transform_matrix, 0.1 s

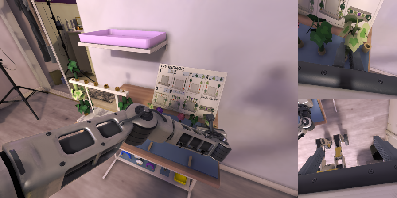R 387 -300 413, 0 0 -100, 0 -100 0, 110. L 614 -72 59, 90 10 -43, 11 -99 0, 11. Base. Head 21 35. Camera 122 32 516, 77 29 -57, 36 -93 0
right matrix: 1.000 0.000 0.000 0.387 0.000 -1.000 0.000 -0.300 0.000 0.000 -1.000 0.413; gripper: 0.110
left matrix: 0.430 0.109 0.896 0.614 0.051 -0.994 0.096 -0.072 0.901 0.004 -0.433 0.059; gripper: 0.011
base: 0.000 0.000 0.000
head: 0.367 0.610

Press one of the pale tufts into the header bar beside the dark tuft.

left matrix: 0.430 0.108 0.896 0.613 0.051 -0.994 0.096 -0.073 0.901 0.004 -0.433 0.060; gripper: 0.007
head: 0.365 0.610
